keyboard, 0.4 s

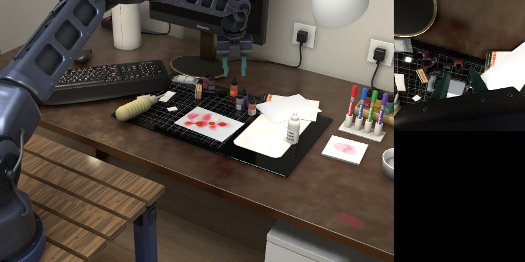R 130 812 1638, 6 100 4, 100 -5 -4, 46. Camera 1658, 0 54 84, 100 -1 0

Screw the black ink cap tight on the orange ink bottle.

> a23 r31 s40 i17 e9 l19
